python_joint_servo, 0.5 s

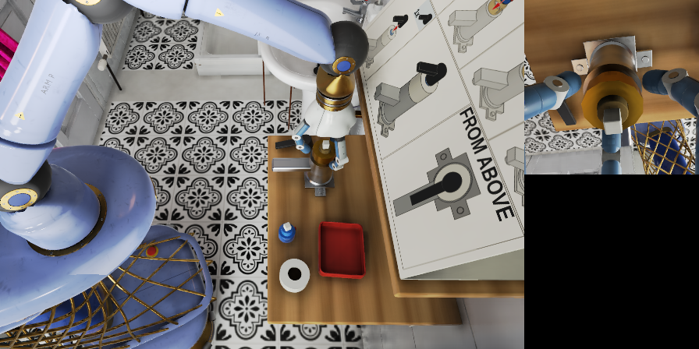R joints -13 42 -34 82 24 62 126, 595 -87 908, 3 -2 -100, -88 -48 -2, 57, tips 0 -37 146, 32 18 147, -32 18 147. Torso joints 479. Camera 335 -405 1486, 18 47 -86, 92 -39 -3
arm.servo_j([-0.228, 0.727, -0.601, 1.426, 0.425, 1.084, 2.198])
arm.gripper.move(0.057)
arm.move_thumb(0.000, -0.037, 0.146)
arm.move_index(0.032, 0.018, 0.147)
arm.move_middle(-0.032, 0.018, 0.147)
torso.move(0.479)

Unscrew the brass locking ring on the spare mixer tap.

arm.servo_j([-0.234, 0.724, -0.607, 1.434, 0.426, 1.076, 2.222])
arm.gripper.move(0.050)
arm.move_thumb(0.000, -0.032, 0.146)
arm.move_index(0.027, 0.016, 0.147)
arm.move_middle(-0.027, 0.015, 0.147)
